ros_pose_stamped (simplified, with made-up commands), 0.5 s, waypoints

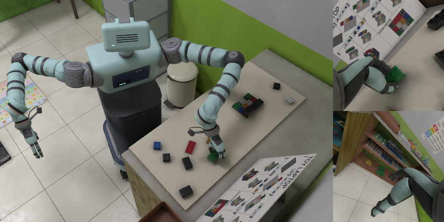R 264 -499 823, 0 0 -100, 100 0 0, 81, tips 13 -10 103, 18 89 104, 3 90 105. L 634 196 856, 0 0 -100, -96 -29 0, 26, tips 13 -19 104, 19 -58 105, 5 -57 105. Base. Camera 1049 -216 1892, -55 24 -80, 41 91 0
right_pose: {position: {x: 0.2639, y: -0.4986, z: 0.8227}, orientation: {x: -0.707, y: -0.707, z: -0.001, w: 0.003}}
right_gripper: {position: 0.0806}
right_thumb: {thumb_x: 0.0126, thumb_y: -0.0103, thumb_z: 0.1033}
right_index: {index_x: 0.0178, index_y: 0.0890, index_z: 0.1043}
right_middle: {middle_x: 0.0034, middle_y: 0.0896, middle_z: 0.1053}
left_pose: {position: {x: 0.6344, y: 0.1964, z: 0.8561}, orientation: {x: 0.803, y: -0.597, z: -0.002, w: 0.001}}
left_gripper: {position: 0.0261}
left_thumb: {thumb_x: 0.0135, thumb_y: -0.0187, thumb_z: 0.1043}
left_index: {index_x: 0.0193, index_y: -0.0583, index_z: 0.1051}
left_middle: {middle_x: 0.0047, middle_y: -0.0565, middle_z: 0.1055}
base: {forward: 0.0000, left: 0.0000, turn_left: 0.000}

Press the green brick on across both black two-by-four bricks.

right_pose: {position: {x: 0.2635, y: -0.4982, z: 0.8230}, orientation: {x: -0.707, y: -0.707, z: 0.000, w: 0.003}}
left_pose: {position: {x: 0.5554, y: 0.3595, z: 0.8990}, orientation: {x: 0.790, y: -0.613, z: -0.003, w: 0.000}}
left_gripper: {position: 0.0116}
left_thumb: {thumb_x: 0.0135, thumb_y: -0.0427, thumb_z: 0.0974}
left_index: {index_x: 0.0185, index_y: -0.0495, index_z: 0.1030}
left_middle: {middle_x: 0.0047, middle_y: -0.0425, middle_z: 0.1005}
base: {forward: 0.0001, left: -0.0002, turn_left: 0.000}
